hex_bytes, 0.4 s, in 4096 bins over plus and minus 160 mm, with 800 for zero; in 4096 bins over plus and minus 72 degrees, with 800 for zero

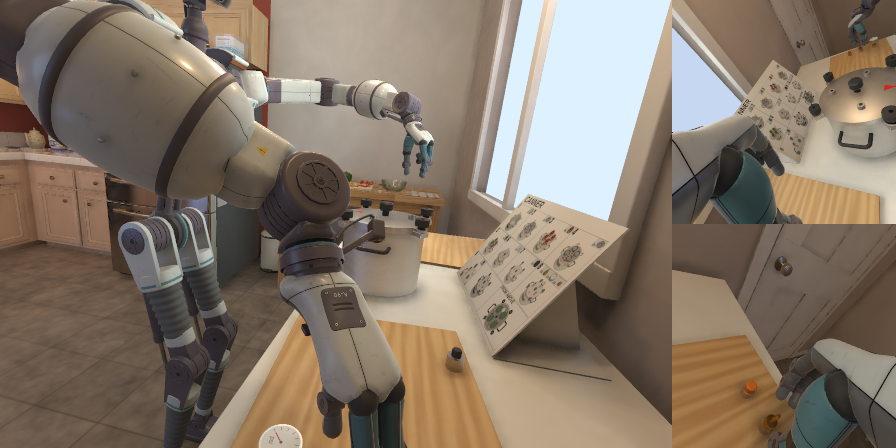R 32 284 255, -1 100 1, 40 1 -92, 41, tips 21 28 153, 33 89 154, 9 89 154. L 275 63 1115, -1 100 0, -45 0 89, 37, tips 21 -19 154, 21 -97 155, 9 -55 93. Base. Camera 1213, 2 24 97, 100 -8 0

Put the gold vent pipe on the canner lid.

84A7F48E1800800800BD980E8318018017C28008007AD800800800800800800800B1C800800800800800800800800800800800800
